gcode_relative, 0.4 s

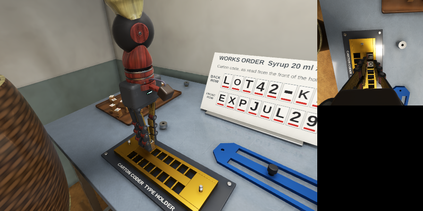R 310 -277 58, 0 1 -100, 91 -41 -1, 19. Base. Camera -24 -451 370, 81 33 -49, 32 -94 -9

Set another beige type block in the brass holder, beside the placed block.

G91 G1 X-0.3 Y-0.5 Z-6.7 A0.0 B0.0 C0.0 S11.3
